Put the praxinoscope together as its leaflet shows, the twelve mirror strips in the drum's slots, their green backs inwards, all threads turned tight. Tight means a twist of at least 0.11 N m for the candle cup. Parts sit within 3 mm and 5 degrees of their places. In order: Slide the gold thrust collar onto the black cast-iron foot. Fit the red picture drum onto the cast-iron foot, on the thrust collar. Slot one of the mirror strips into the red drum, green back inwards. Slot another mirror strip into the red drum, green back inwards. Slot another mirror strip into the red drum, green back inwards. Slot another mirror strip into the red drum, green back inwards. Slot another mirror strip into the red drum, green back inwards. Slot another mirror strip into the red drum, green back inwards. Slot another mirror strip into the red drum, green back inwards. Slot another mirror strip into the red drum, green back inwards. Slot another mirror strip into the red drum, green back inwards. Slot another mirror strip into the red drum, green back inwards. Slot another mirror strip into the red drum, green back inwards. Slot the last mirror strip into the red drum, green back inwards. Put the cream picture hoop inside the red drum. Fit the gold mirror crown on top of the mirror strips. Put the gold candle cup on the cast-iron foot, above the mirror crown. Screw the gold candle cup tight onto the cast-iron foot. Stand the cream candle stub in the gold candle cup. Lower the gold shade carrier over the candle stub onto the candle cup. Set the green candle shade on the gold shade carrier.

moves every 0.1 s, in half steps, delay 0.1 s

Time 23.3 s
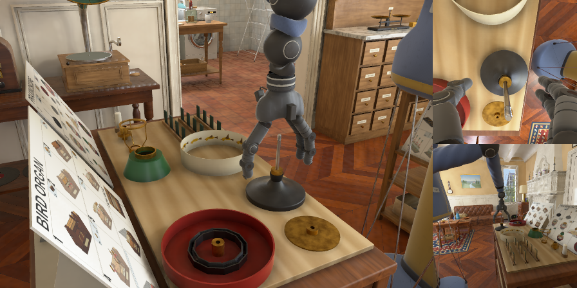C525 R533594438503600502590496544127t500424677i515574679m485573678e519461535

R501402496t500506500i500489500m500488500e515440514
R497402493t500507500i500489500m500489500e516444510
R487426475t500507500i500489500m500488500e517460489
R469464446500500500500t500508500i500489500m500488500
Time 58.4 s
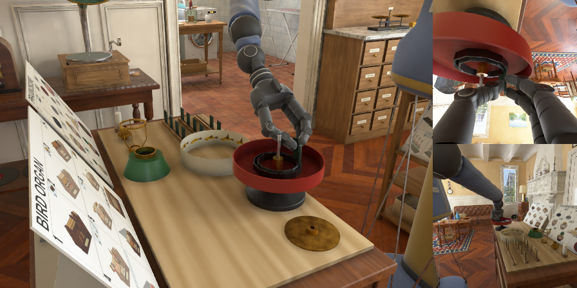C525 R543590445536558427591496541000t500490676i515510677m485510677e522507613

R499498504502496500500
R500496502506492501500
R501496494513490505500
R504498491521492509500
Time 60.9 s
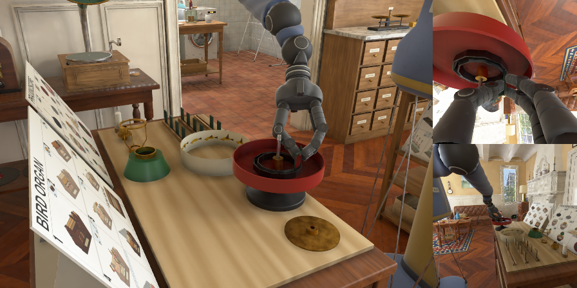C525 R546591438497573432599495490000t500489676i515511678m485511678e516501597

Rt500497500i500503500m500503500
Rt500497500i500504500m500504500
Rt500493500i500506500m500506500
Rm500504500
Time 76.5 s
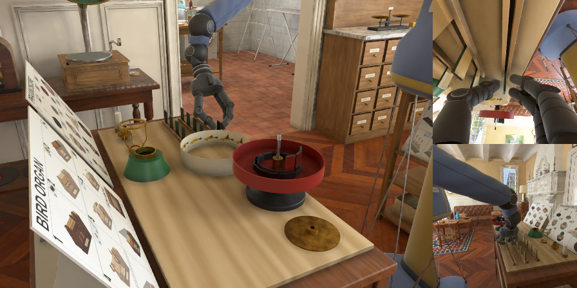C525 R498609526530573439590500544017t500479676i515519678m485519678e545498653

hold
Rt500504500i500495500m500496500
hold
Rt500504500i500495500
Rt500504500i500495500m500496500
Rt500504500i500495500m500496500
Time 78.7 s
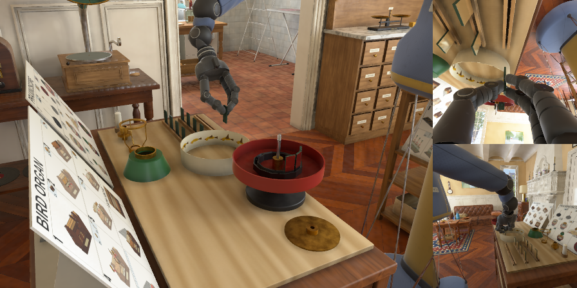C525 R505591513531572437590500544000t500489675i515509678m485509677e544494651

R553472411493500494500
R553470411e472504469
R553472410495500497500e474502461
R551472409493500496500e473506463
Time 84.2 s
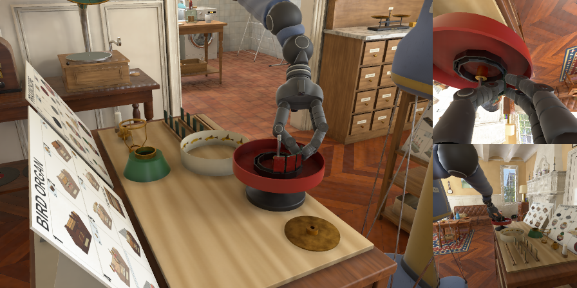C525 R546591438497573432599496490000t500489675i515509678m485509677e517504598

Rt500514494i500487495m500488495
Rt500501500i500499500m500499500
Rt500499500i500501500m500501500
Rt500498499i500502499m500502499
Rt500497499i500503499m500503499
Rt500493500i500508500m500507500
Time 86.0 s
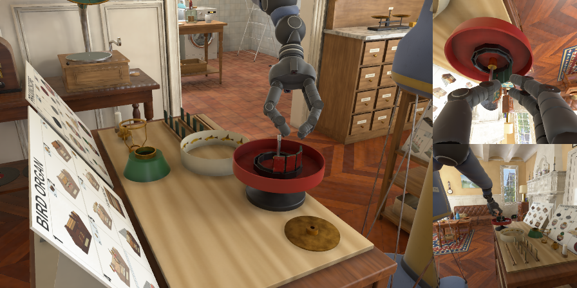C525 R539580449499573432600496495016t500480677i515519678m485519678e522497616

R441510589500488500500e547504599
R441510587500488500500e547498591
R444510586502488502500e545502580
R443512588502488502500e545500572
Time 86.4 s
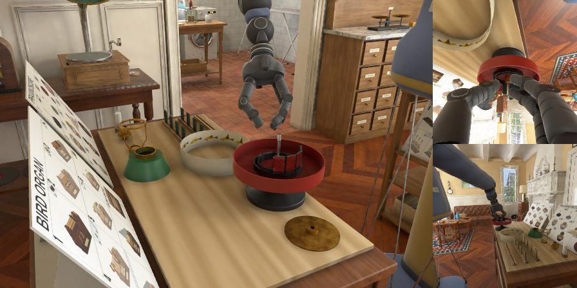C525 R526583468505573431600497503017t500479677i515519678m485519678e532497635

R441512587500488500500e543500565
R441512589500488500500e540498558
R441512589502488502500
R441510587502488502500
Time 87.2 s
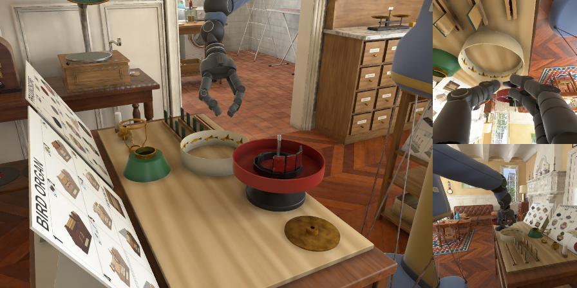C525 R500589507516573433598498522017t500479677i515519678m485519678e547496654

R443510588502488500500e506492508
R441510587502488500500e499494504
R441510587502488500500e495492497
R442510585502488502500e492492490
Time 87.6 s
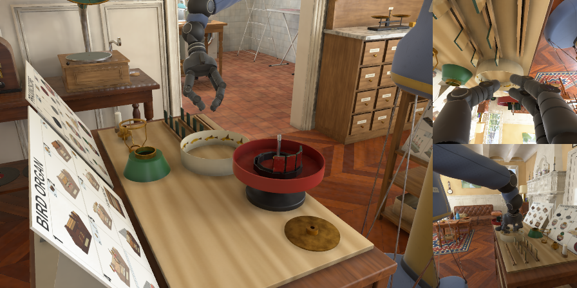C525 R487592527521573435595499530017t500479677i515519678m485519678e548494656

R444512586502488502500e487492485
R441510587502488502500e481490477
R442512585502488500500e470484469
R444516584502488500500e465486457
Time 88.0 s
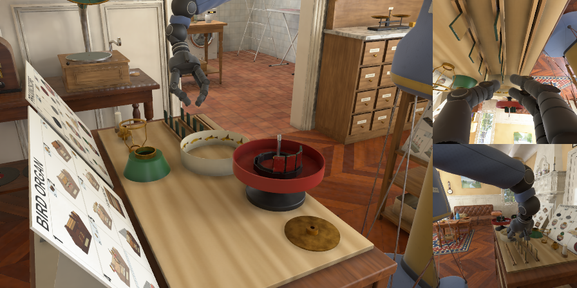C525 R472595549527573437592500540017t500479677i515519678m485519678e545492652

R454528566502490500500e463498457
R476552535e468512462
R493562513504498501500
R500548502
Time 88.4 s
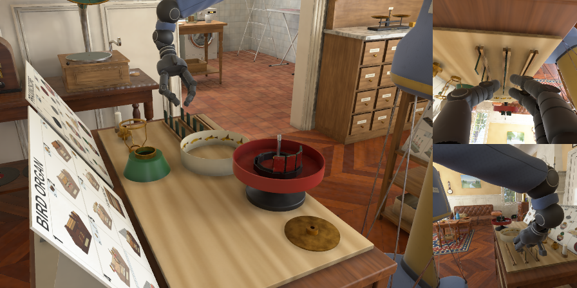C525 R465604558530572438590500544017t500479677i515519678m485519678e540493646

R504530499
hold
R502498498
hold
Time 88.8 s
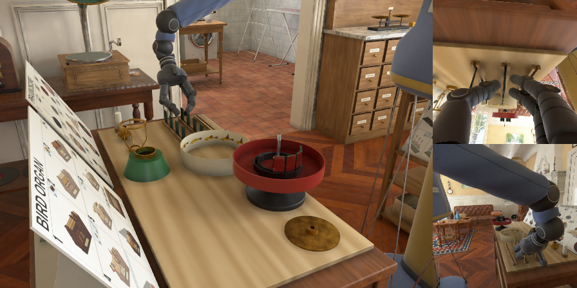C525 R465609559530573439590500544017t500479677i515519678m485519678e539495645

hold
hold
Rt500505500i500494500m500496500
hold
Rt500505500i500494500m500496500
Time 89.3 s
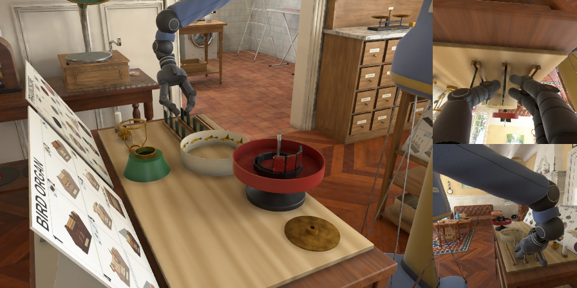C525 R465609559530573439590500544010t500483677i515515678m485516678e539495645

Rt500505500i500494499m500496500
Rt500505500i500494500m500496500
Rt500505500i500495500m500496500
Rt500500499i500501500m500496500
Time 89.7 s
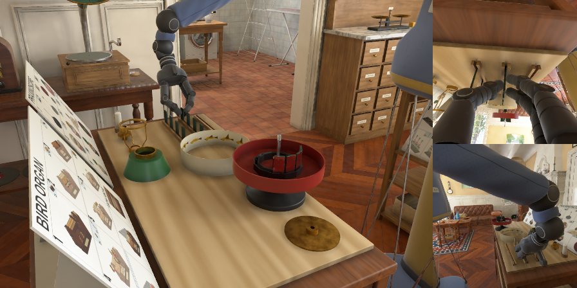C525 R465609559530573439590500544001t500487677i515510679m485512678e539495645

Rt500501499i500498499m500499500
Rt500512494i500489495m500492496
Rt500524488i500480491m500485492
Rt500531483i500475487m500479489
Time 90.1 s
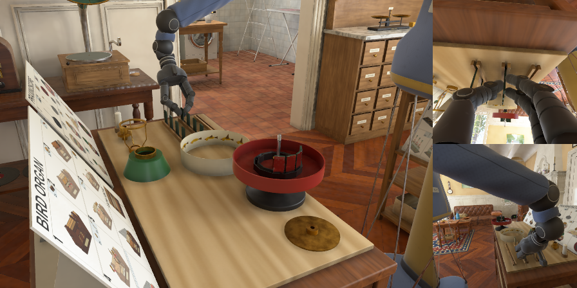C525 R465609559530573439590500544000t500489676i515509678m485510677e539495645

hold
R502488498t500528484i500475487
R502474498
R505452497
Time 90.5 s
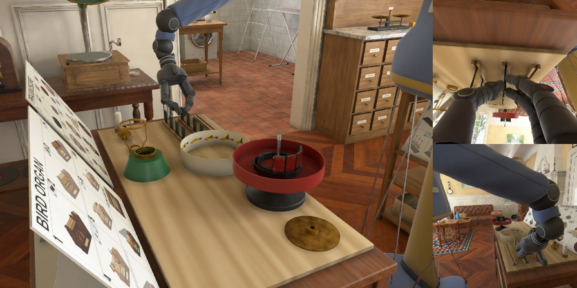C525 R465607559530573439590500544000t500490676i515510678m485510677e540494646

R505426495
R517418479
R536426451498500500500
R553448428497498497500
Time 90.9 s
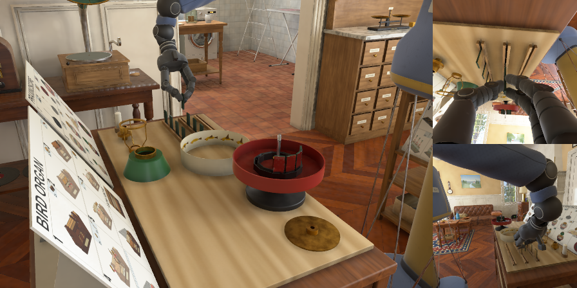C525 R468592553529573438590501544000t500490676i515509678m485510677e543489650

R560468415495498497500
R563482410495498497500e501510504
R563486410495500497500
R564484408495500497500
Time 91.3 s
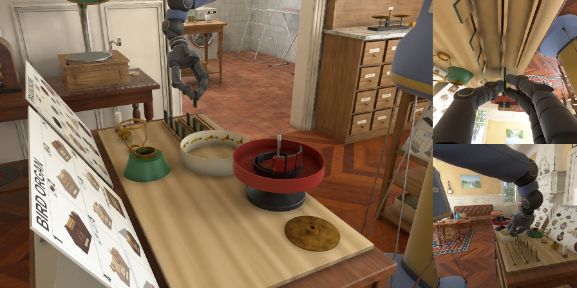C525 R481587535531571437590500544000t500490676i515509678m485510677e545490652

R566486408495500497500
R566488408495500497500
R564488408495500497500e487510487
R566488408495498497500
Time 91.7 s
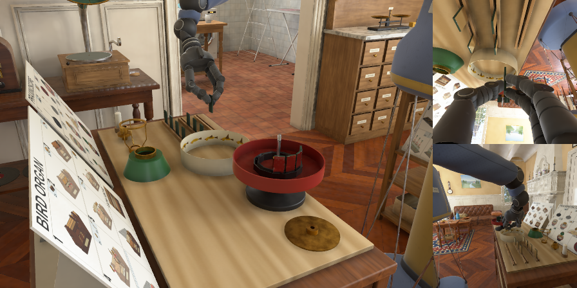C525 R495585515533568435590499545000t500490676i515509678m485510677e543493650

R564486408
R565488410495500497500
R566486408
R566488408495500497500e476514470
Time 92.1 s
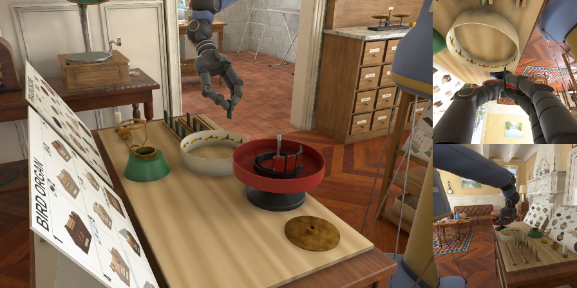C525 R510582493535566433589499545000t500490676i515509678m485510677e539496645

R564488408495500497500e473510465
R564488408495500497500
R564488408495500497500
R565488410495500497500
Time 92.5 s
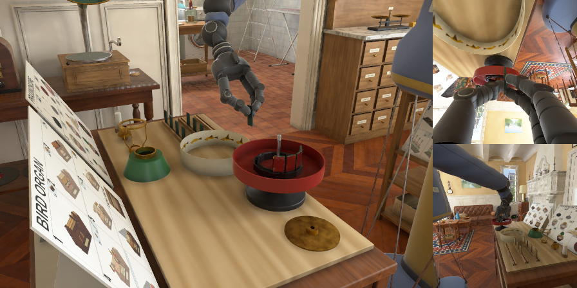C525 R522581476537563432589498546000t500490675i515509678m485510677e533498636

R565488410494500499500e472514453
R566488408494500499500
R564486408495500497500
R558496417
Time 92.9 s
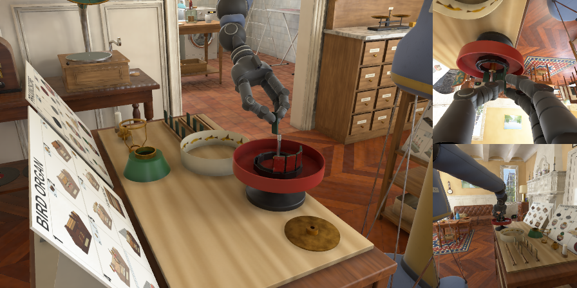C525 R536578457538560430589498546000t500490675i515509678m485510677e526501623

R548514433496500499500
R535528455e487528466
R517534479e494524482
R505526495e499514496
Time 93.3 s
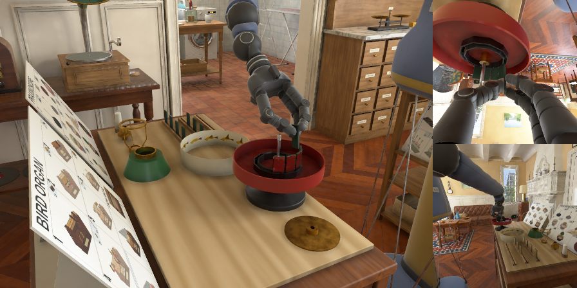C525 R543583446539559429588498547000t500490675i515509678m485510677e522506615

hold
R500498500
hold
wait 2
R505506497500504498500
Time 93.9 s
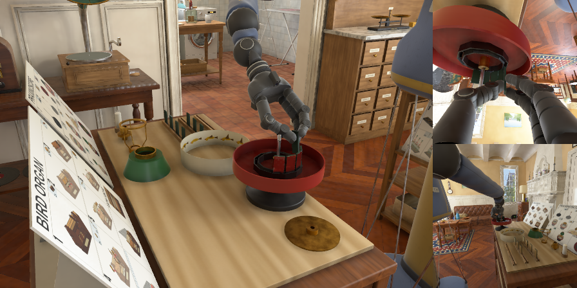C525 R543585447538559429589498546000t500490675i515509678m485510677e522507614

R505512495501506496500
R505514495
R503510495500502500500
R505510495
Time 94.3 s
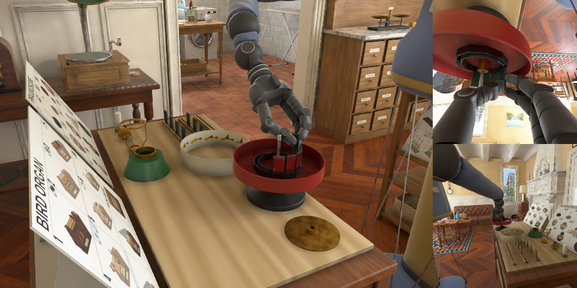C525 R543588446538558428590496544000t500490675i515509678m485510677e522509614

R505508497
R502504500
R499500504
R499498504502496500500
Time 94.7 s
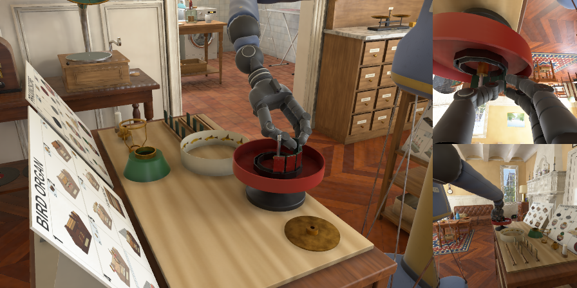C525 R543589446537558428590496543000t500490675i515509678m485510677e522510614

R500496502506492501500
R503496495513490507500
R507498489520492511500t500527485i500474486m500479489
R507498489522494511500
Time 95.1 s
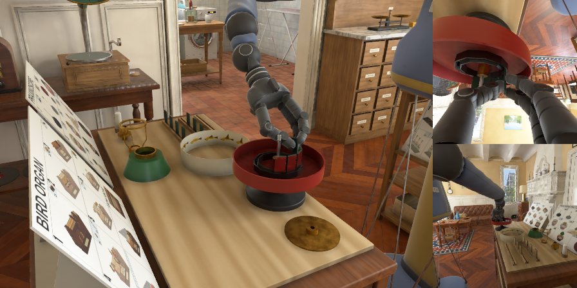C525 R543589446539564434588496548000t500490675i515509678m485510677e520505608

R507500489521498509500
R506504491513506505500
R508504494503514503500e498498500
R510502492500526502500
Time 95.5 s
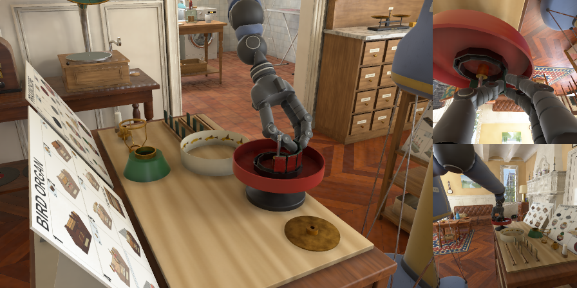C525 R543591444535573441589495546000t500490676i515509678m485510677e518501602

R513498487500536500500
R514496483500542500500
R512498482500544500500
R510498482500544500500
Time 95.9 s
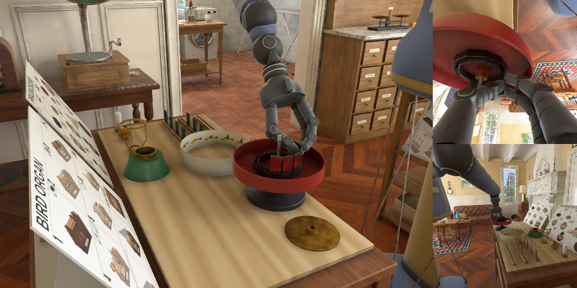C525 R545591441515573433598495517000t500490676i515509678m485510677e518504604

R508498481500540502500e497514485
R506498483500532502500e493504484
R507498489500524500500
R506498493500514500500
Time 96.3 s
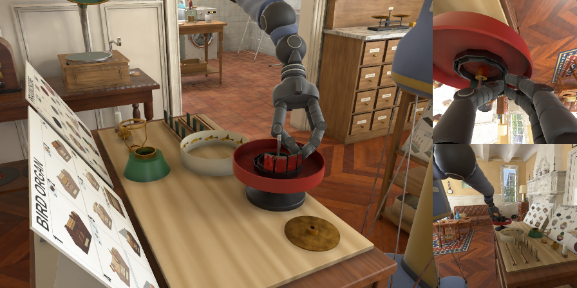C525 R546591438499573432600495494000t500490676i515509678m485510677e517506599

R503496497
hold
hold
hold
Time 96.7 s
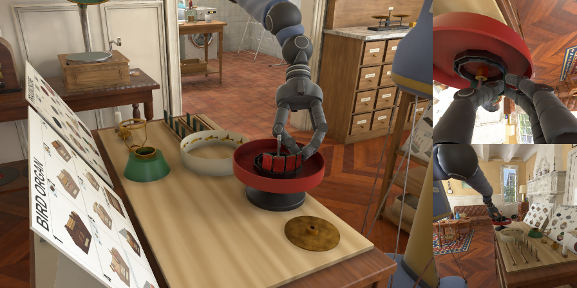C525 R546591438497573432599495490000t500490676i515509678m485510677e517506599

Rt500514493i500486494m500489495
Rt500499500i500499500m500499500
Rt500499500i500501500m500501500
Rt500498500i500503500m500503500
Rt500497500i500504500m500504500
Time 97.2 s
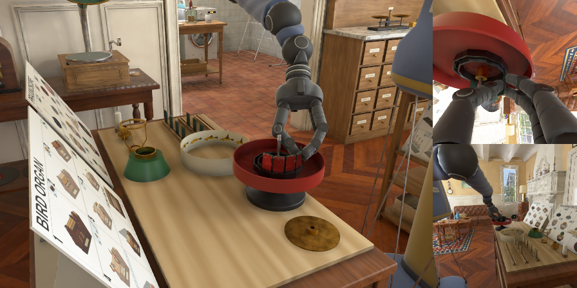C525 R546591438497573432599495490003t500487676i515512678m485513677e517506599

Rt500494500i500508500m500507500
Rt500494500
hold
hold
